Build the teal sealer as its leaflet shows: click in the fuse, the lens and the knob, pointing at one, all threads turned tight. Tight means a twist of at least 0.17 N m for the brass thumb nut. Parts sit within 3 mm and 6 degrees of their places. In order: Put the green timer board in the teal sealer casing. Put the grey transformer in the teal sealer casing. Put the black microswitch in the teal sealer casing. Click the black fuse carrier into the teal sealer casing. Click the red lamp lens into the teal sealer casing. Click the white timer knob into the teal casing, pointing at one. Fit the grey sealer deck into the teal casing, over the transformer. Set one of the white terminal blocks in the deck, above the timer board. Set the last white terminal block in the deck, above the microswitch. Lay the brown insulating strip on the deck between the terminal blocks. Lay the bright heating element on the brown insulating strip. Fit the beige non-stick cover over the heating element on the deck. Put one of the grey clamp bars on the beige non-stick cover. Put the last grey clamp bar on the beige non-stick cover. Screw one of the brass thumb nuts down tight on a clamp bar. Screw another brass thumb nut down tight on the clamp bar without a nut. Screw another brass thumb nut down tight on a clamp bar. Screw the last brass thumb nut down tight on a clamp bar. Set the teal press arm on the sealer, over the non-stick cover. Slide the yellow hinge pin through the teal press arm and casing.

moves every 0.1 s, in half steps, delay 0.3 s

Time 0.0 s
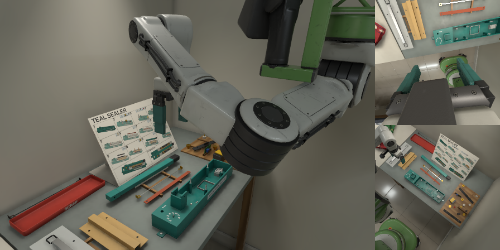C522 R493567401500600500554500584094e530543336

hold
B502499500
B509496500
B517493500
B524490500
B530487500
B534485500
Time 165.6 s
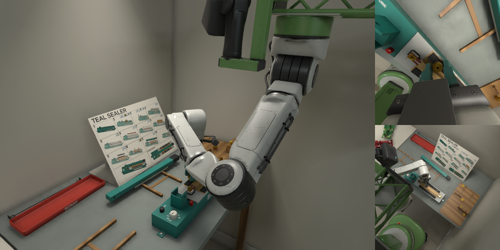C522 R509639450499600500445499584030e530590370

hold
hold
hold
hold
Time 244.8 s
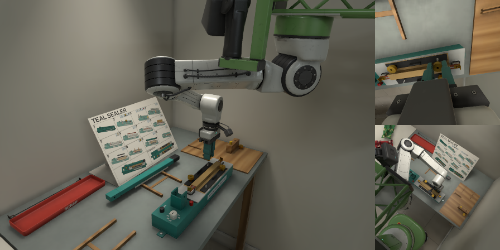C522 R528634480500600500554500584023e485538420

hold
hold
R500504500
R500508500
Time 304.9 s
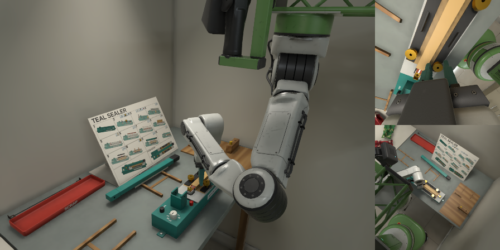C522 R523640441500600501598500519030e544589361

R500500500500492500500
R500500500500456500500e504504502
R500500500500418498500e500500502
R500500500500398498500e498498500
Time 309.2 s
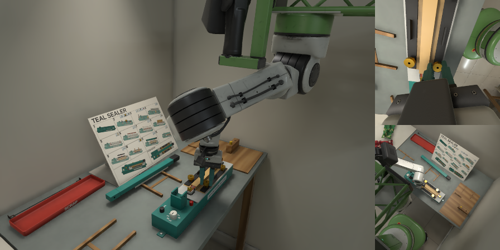C522 R524640441501600501596500472022e508547367

R500500502502608502500e506508498
R500500502502608502500e500498500
R500500500502606502500e502500502
R500500500502606500500e500496502
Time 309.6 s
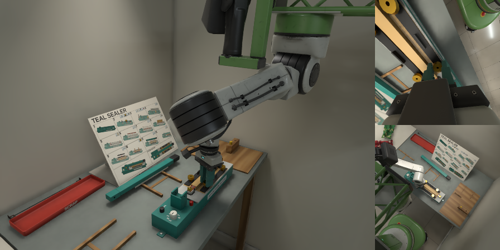C522 R524640441500600501549500413022e508547367

R500500500500608500500e502504498
R500500500500608500500e504506496
R500500500502606502500e504502496
R500500500502606502500e500496498
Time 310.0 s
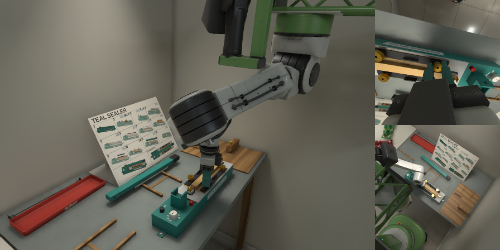C522 R523640441500600501473501404022e508547367

R500500500500600500510e494492504
R500500500500564500508
R500500500500524500500
hold
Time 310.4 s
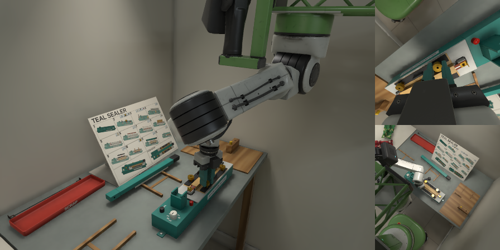C522 R524640441500600501413501451022e508547366

hold
hold
hold
hold
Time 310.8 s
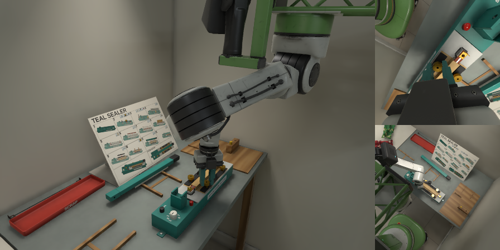C522 R523640441500600501402501478029e507546367

hold
R500500500500458500500e523532481
R500500500500414500500
R502498500500394500500
R500498500500394500500e556570473
R500500502500394500500
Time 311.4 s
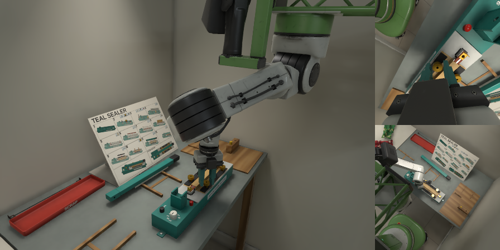C522 R523640441500600501406501467030e509548366

R500500500500394500500
R500500500500394500500e561572490
R502500500500392498500
R500500502500392498500
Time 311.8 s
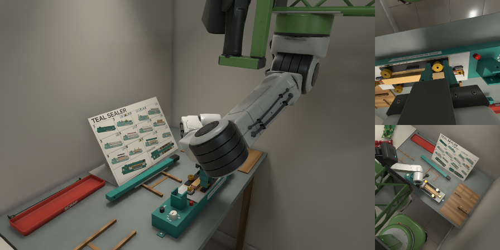C522 R523640441500600501456501410030e520563360

R500500500498394500500e562570508
R500500500498394500500
R502500500498394500500e551554513
R500500500500394498500e533534512
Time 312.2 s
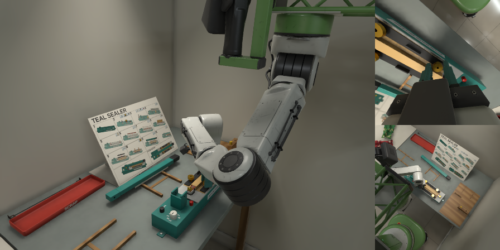C522 R524640441501600502533501406030e533577358

R500500500500394498500e514516505
R500500500498394500500e502506500
R500498500498402500500e500502500
R500500500500438500500
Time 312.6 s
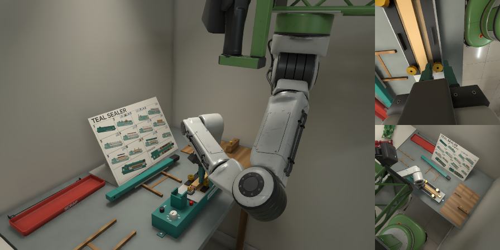C522 R524640441500600501590500457030e544589361

R500500500500476500500e502500500
hold
hold
R500500500500458498500e494496498
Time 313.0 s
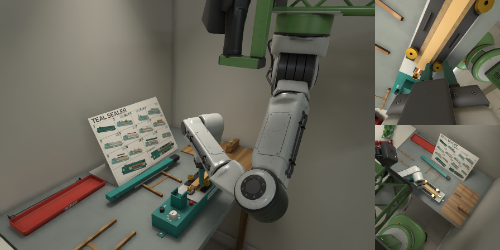C522 R523640441500600501598500520030e545590361

R500500500500414498500e492494498
R500500500500394500500e496496498
R502498500500392500500e504504500
R502498500500394498500e508506502
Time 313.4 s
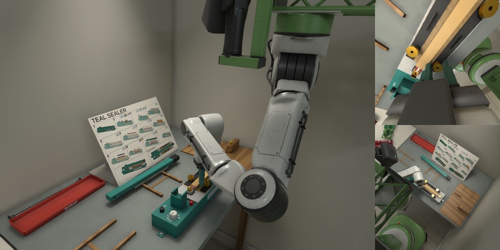C522 R523640441500600501594499533030e545590361

R500500500500394498500e504504502
R500500500500392500500e500500500
R500500500500392500500e498498500
R500500500500394498500e496496500
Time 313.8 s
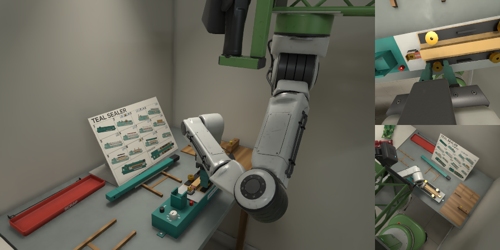C522 R524640441500600501544499590030e545590361

R500500500500394498500e496498500
R500500500500394500500e498498500
R500498500500400500484e494494498
R500498500500436500500e494492498
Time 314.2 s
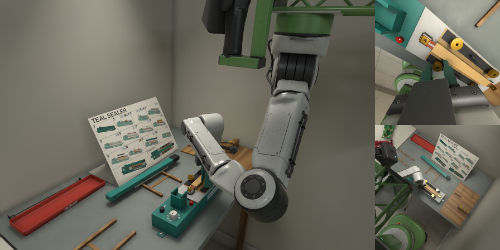C522 R524640441500600501467499594030e545590361

hold
hold
hold
hold
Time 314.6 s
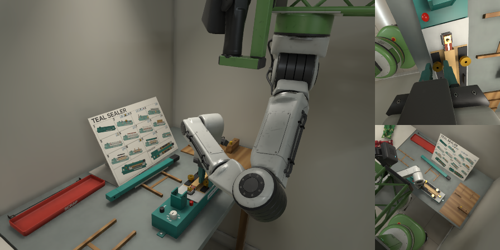C522 R523640441500600501416500555030e544589361

hold
hold
R500500500
hold
hold
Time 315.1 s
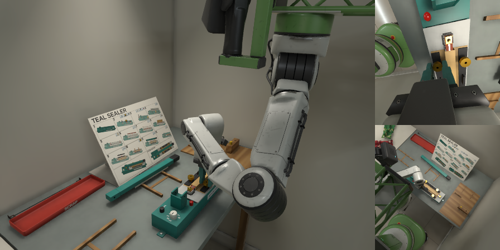C522 R524640441500600501416500554023e544589361

R500500500500542500500
R500500500500586500500
R500500500500606500500
R500500500500608500500
R500500500500608502500e432426500
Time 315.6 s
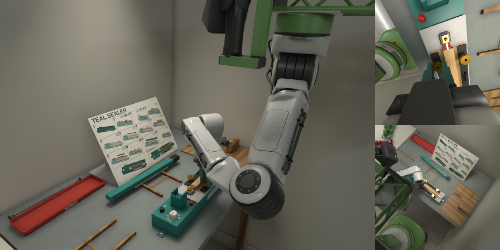C522 R524640441500600501428500570022e542587360

R500500500500606502500
R500500500500606502500
R500500500500606502500
R500500500500606502500
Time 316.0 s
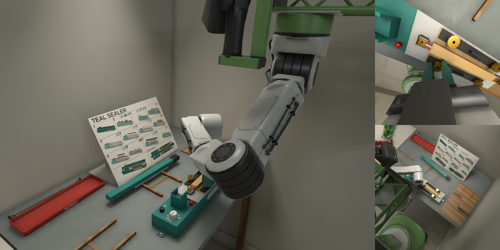C522 R524640441500600501499499600022e528572358

R500500500500608502500e442428531
R500500500500608502500
R500500500500606502500e467456524
R500500500500606502500e487484511
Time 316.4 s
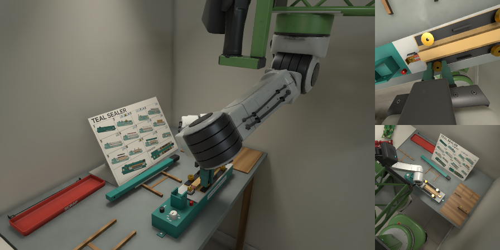C522 R524640441500600501570499571022e516557362

R500500500500600502500e500502502
R500500502500564502500
hold
R500500502500504500500
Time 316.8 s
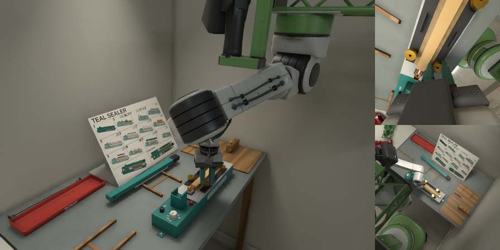C522 R524640441501600501600499501022e508547367

hold
hold
R500500500500542500500e504506496
R500500500502586502500e508508494
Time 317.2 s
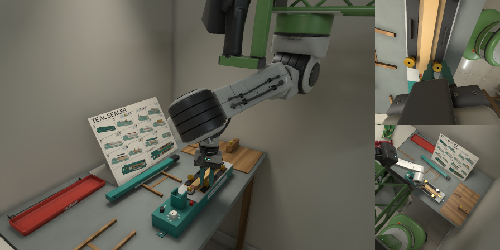C522 R524640441500600501598500482022e508547367

R500500500502604502500e504504500
R500500502500606502500e502506496
R500500502500608502500e498500500
R500500502502608500500e500498500
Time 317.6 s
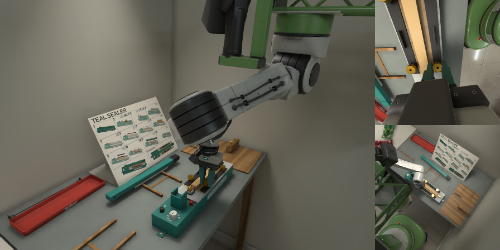C522 R524640441500600501583500445022e508548366

R500500500502608500500e500496502
R500500500502606502500e502500500
R500500500502606502500e506506496
R500500500502608502500e504502496
